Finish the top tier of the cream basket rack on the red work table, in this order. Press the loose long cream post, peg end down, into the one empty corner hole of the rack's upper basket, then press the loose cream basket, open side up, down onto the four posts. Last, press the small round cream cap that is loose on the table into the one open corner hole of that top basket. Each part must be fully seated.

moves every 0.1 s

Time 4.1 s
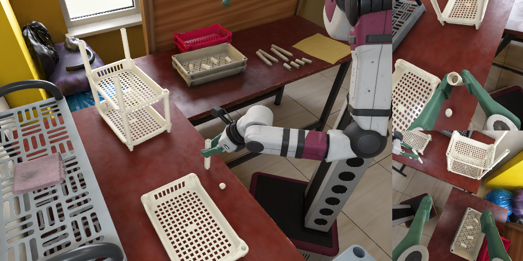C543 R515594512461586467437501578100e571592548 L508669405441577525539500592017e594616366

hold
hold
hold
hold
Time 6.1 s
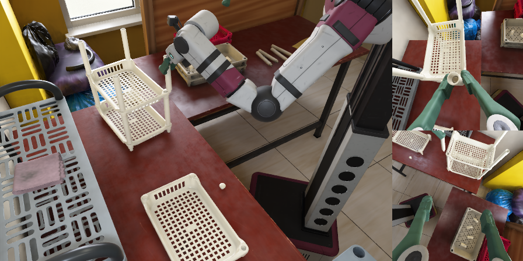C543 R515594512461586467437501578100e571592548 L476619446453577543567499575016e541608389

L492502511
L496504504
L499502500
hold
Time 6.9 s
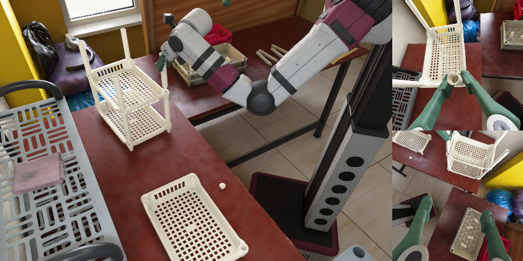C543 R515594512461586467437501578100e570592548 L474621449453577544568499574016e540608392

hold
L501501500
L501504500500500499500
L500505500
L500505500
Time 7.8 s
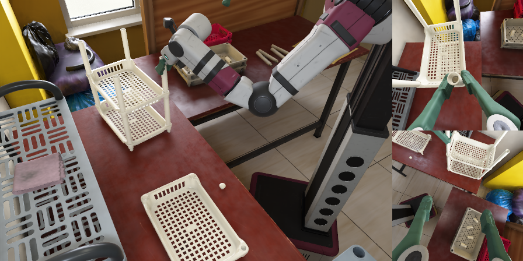C543 R515594512461586467437501578100e571592548 L474624449454577544568499574016e541609392

L500504500
L500504500
L501505500
L501505500
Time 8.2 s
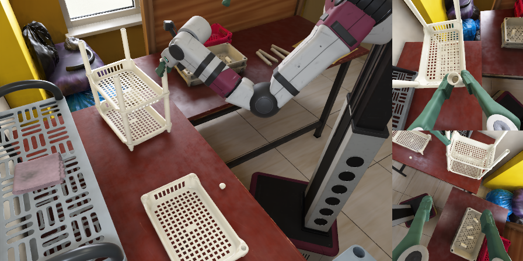C543 R515594512461586467437501578100e571592548 L474626450454577544568499574016e542610392

L500506499
L500508499
L499501500500500499500
hold
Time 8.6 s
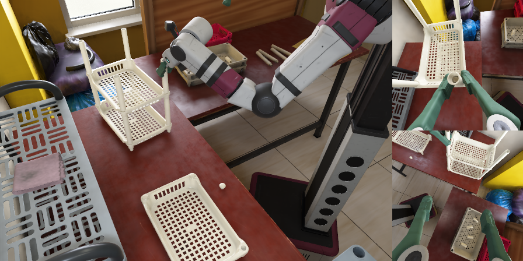C543 R515594512461586467437501578100e571592548 L474626449453577544568499574016e542610392

hold
hold
hold
hold
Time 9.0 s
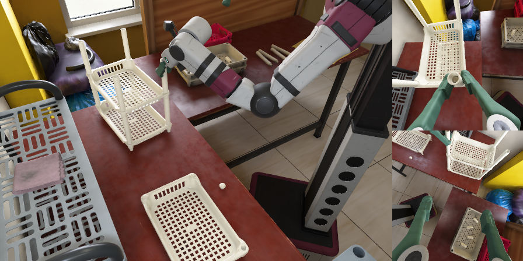C543 R515594512461586467437501578100e571592548 L474626450454577544568499574016e542610392

L500501499499500500526
hold
hold
hold
hold
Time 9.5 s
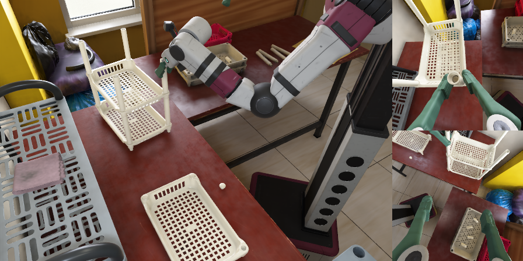C543 R515594512461586467437501578100e571592548 L474626449454577543568499574024e542610392

hold
L501499501
hold
L503499497
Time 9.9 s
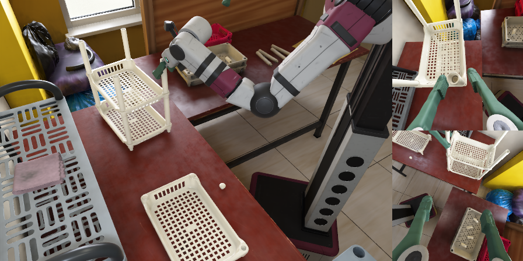C543 R515594512461586467437501578100e571592548 L474626449454577543568499574042e542610393

L511497488
L519498478500501500484
L524508469500503502500
L527519463500505504500
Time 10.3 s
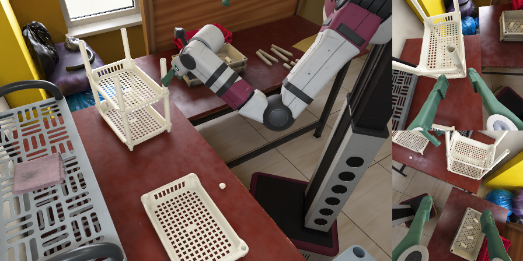C543 R515594512462586467437502578100e571592548 L483628439453576544570501572042e548612382

L527524462500506506500
L525525462500507508500
L524526463500508508500
L524526462500508507500
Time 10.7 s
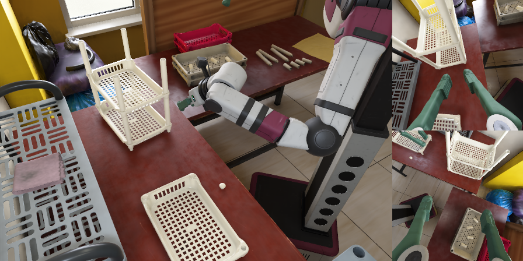C543 R515594512461586467437502578100e571592548 L494639421450571550577509563026e568612363

L523526461500507507500
L522526460500506507500
L521526460500505506500
L521525459499504505500
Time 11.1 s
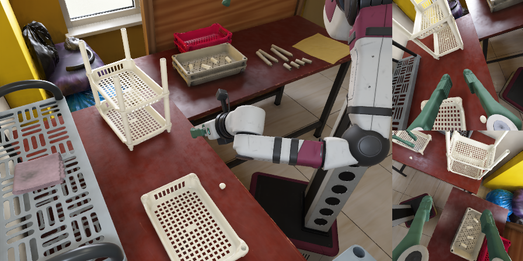C543 R515594512461586467437502578100e571592548 L504650403449566555581516556026e585607353

L521524458498503505500
L521523457498502505500
L520522457498502504500
L520522457498502504500
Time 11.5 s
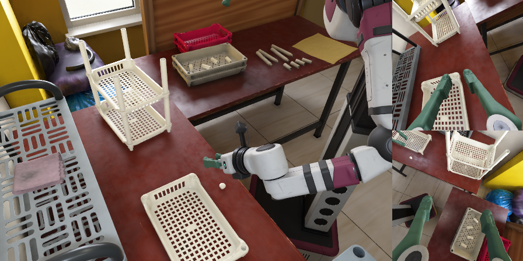C543 R515594512461586467437502578100e571592548 L513660384447565555582523552026e596604349

L519521457499502504500
L519520456499502504500
L518518457499502503500
L515516460
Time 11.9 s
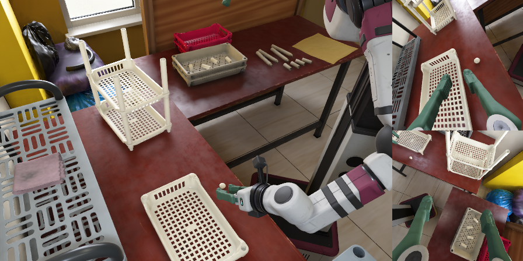C543 R515594512461586467437501578100e571592548 L521668364445563556582527550026e599602349

L510513470500501501500
L506509482
L502505493
L500503499
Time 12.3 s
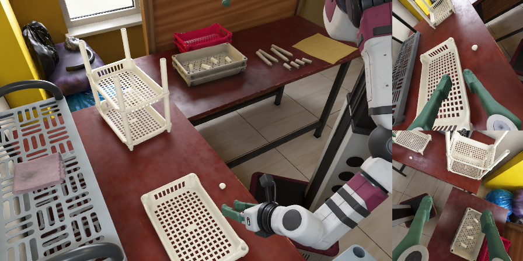C543 R515594512461586467437501578100e571592548 L523672356445562556582528549026e596603349

L499501501
hold
hold
hold
L496509505
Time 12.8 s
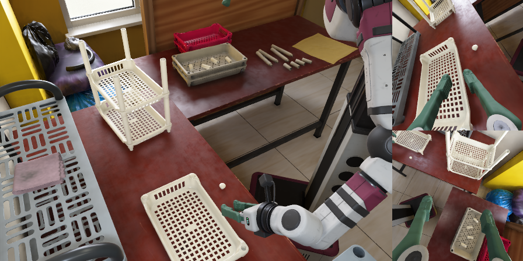C543 R515594512461586467437501578100e571592548 L523672356445562556582528549026e596604349

L491518510
L487522513
L486521514
L489516512
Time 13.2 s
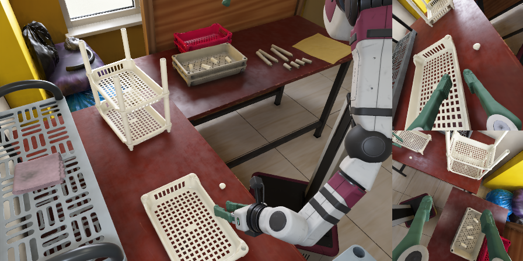C543 R515594512461586467437501578100e571592548 L518681362445562557582528549026e588610356

L492510509
L494508507
L495506505
L496503503
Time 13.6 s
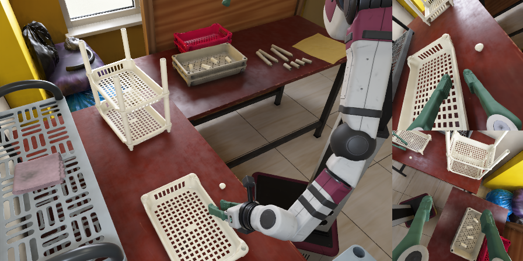C543 R515594512461586467437501578100e571592548 L515685365445562556582528549026e583612360

hold
hold
L501500500500499500474
hold
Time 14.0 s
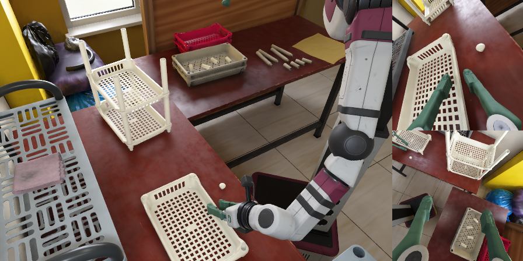C543 R515594512461586467437501578100e571592548 L514685365445562556582528549026e583613360

hold
hold
hold
hold
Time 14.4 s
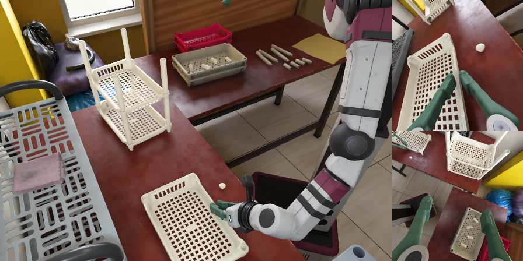C543 R515594512461586467437501578100e570592548 L514685365445562556582528550009e583613360

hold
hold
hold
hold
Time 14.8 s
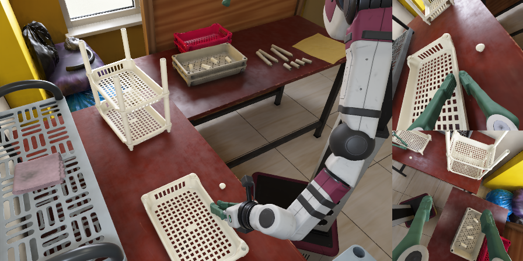C543 R515594512461586467437501578100e571592548 L514685365445562556582528550008e583613360

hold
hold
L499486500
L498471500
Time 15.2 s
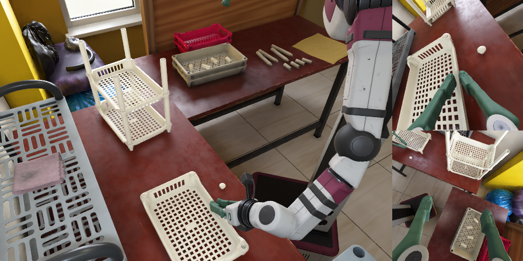C543 R515594512462586467437502578100e571592548 L514681365445563555582528550008e585612358

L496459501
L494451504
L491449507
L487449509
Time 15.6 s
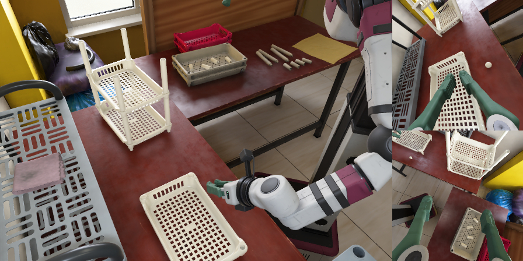C543 R515594512461586467437501578100e571592548 L511660367445563555582528550009e594601347

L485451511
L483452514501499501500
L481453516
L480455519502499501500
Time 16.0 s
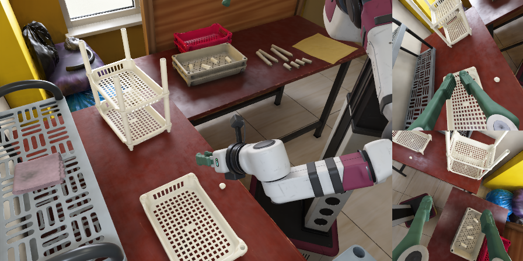C543 R515594512461586467437501578100e571592548 L503639374444562555582528551009e591588337

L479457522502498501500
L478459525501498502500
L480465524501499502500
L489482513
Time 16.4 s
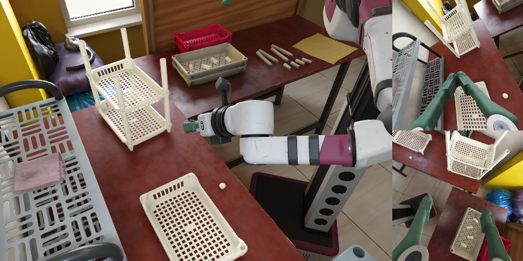C543 R515594512461586467437501578100e571592548 L495624383442561554580529553000e582579333

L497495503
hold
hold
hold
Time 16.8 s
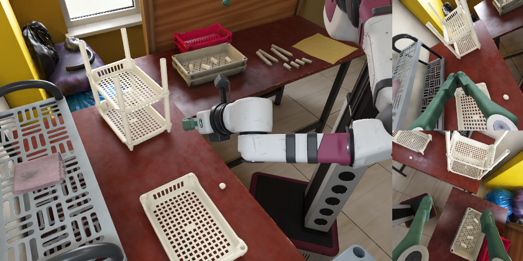C543 R515594512461586467437501578100e571592548 L495622384442560555580529553000e581578333

hold
L505510495500500500526
L511520489
L517528484
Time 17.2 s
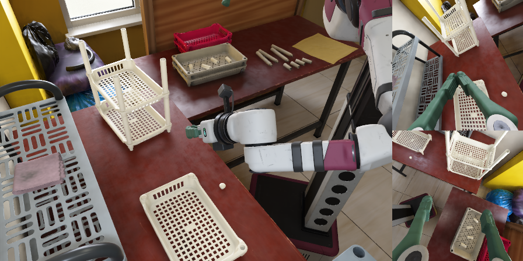C543 R515594512462586467437502578100e571592548 L498628381442560555580529553001e585581334

L520534481
L522537479499501500500
L522537480499501499500
L522537480499501499500
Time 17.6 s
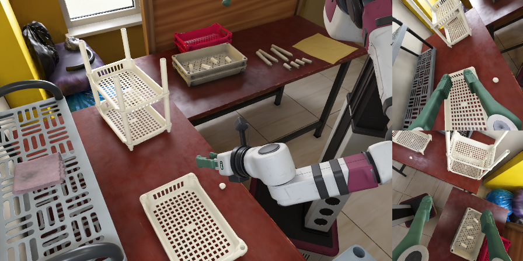C543 R515594512461586467437501578100e570592548 L506642373443561555580529552026e594590338

L522536479499501499500
L522536479
L522536479500501499500
L521535480
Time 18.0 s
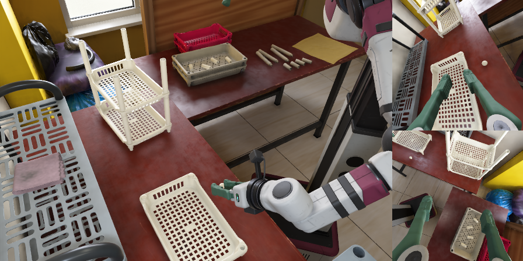C543 R515594512461586467437501578100e571592548 L517661362444561556582528551026e598597344

L518534481
L512527487
L507519493
L503510497
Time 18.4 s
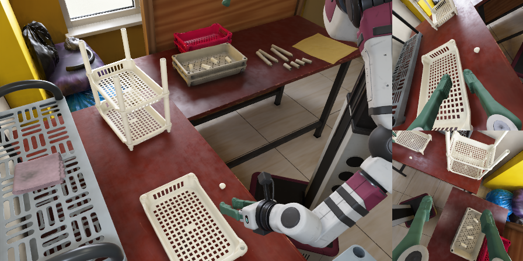C543 R515594512461586467437501578100e571592548 L522671357444561556582528551026e596603349

L501504499499501500500
hold
L500501500
hold
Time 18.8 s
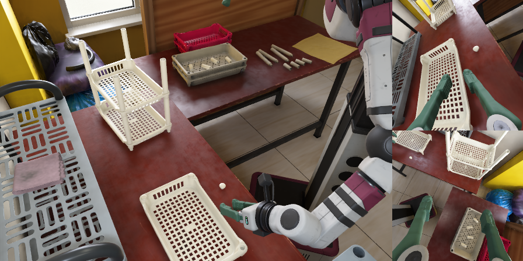C543 R515594512461586467437501578100e571592548 L522672357445561556582528550026e595604350

hold
hold
L496509504499499499500
L491518508
L488522512
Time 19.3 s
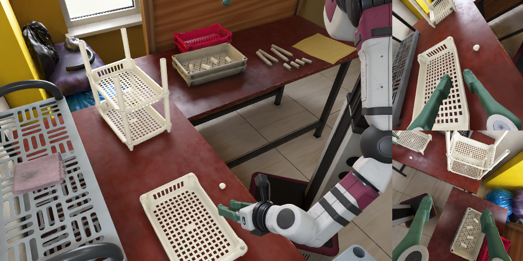C543 R515594512461586467437501578100e571592548 L521675358445562556582528550026e593607352

L487521513
L488516511
L491511508
L494508507
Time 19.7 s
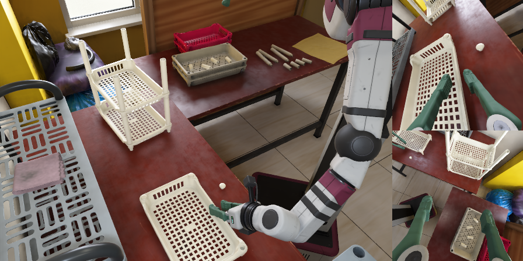C543 R515594512461586467437501578100e571592548 L515683364445562556582528550026e585612358

L495506505
L496503503
hold
L500500500
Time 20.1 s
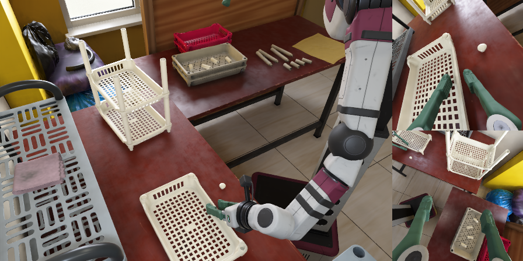C543 R515594512461586467437501578100e571592548 L513685365445562556582528550026e583613360

L501500500500500500474
hold
hold
hold
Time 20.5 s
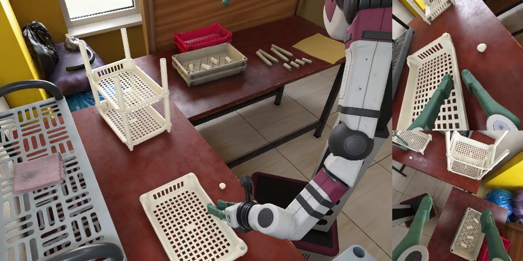C543 R515594512461586467437501578100e571592548 L514685365445562555582528550016e583613360

hold
hold
hold
hold
